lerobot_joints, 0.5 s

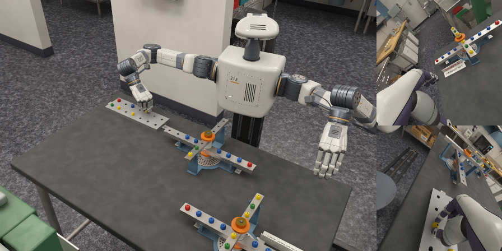R joints 111 107 -98 119 121 -82 -54, 330 -404 33, 0 2 -100, 37 93 2, 3, tips 15 33 124, 16 58 126, 6 44 67, -10 40 59, -21 40 53. L joints 97 64 -58 95 78 -95 27, 558 383 212, 0 0 -100, -100 0 0, 96, tips 15 12 123, 21 -106 124, 4 -106 125, -13 -107 122, -28 -104 102. Torso joints 543. Base. Camera 1465 308 971, -73 -32 -61, -41 91 2
{"right_j1.pos": 111.2, "right_j2.pos": 107.1, "right_j3.pos": -98.1, "right_j4.pos": 118.8, "right_j5.pos": 121.5, "right_j6.pos": -81.5, "right_j7.pos": -54.4, "right_grip.pos": 3, "right_thumb_x.pos": 14.7, "right_thumb_y.pos": 33.0, "right_thumb_z.pos": 124.5, "right_index_x.pos": 16.0, "right_index_y.pos": 57.8, "right_index_z.pos": 126.1, "right_middle_x.pos": 6.3, "right_middle_y.pos": 43.7, "right_middle_z.pos": 66.6, "right_ring_x.pos": -9.6, "right_ring_y.pos": 40.3, "right_ring_z.pos": 59.1, "right_little_x.pos": -21.2, "right_little_y.pos": 39.9, "right_little_z.pos": 53.5, "left_j1.pos": 96.5, "left_j2.pos": 64.1, "left_j3.pos": -58.2, "left_j4.pos": 94.9, "left_j5.pos": 77.5, "left_j6.pos": -94.8, "left_j7.pos": 26.6, "left_grip.pos": 100, "left_thumb_x.pos": 15.1, "left_thumb_y.pos": 12.0, "left_thumb_z.pos": 123.1, "left_index_x.pos": 21.1, "left_index_y.pos": -105.7, "left_index_z.pos": 124.2, "left_middle_x.pos": 4.0, "left_middle_y.pos": -106.2, "left_middle_z.pos": 125.3, "left_ring_x.pos": -12.5, "left_ring_y.pos": -106.9, "left_ring_z.pos": 121.5, "left_little_x.pos": -28.1, "left_little_y.pos": -104.4, "left_little_z.pos": 102.2, "t1.pos": 542.6, "forward.pos": 0.0, "left.pos": 0.0, "turn_left.pos": 0.0}

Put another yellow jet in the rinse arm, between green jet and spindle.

{"right_j1.pos": 112.2, "right_j2.pos": 97.4, "right_j3.pos": -91.9, "right_j4.pos": 120.1, "right_j5.pos": 123.9, "right_j6.pos": -80.8, "right_j7.pos": -42.7, "right_grip.pos": 0, "right_thumb_x.pos": 15.7, "right_thumb_y.pos": 42.0, "right_thumb_z.pos": 122.5, "right_index_x.pos": 16.9, "right_index_y.pos": 48.1, "right_index_z.pos": 122.9, "right_middle_x.pos": 6.3, "right_middle_y.pos": 44.7, "right_middle_z.pos": 63.7, "right_ring_x.pos": -10.6, "right_ring_y.pos": 42.0, "right_ring_z.pos": 56.6, "right_little_x.pos": -21.1, "right_little_y.pos": 40.5, "right_little_z.pos": 52.2, "left_j1.pos": 96.5, "left_j2.pos": 64.1, "left_j3.pos": -58.2, "left_j4.pos": 94.8, "left_j5.pos": 77.5, "left_j6.pos": -94.8, "left_j7.pos": 26.6, "left_grip.pos": 100, "left_thumb_x.pos": 15.1, "left_thumb_y.pos": 12.0, "left_thumb_z.pos": 123.1, "left_index_x.pos": 21.1, "left_index_y.pos": -105.7, "left_index_z.pos": 124.2, "left_middle_x.pos": 4.0, "left_middle_y.pos": -106.2, "left_middle_z.pos": 125.3, "left_ring_x.pos": -12.5, "left_ring_y.pos": -106.9, "left_ring_z.pos": 121.5, "left_little_x.pos": -28.1, "left_little_y.pos": -104.4, "left_little_z.pos": 102.2, "t1.pos": 542.8, "forward.pos": 0.0, "left.pos": 0.0, "turn_left.pos": 0.0}
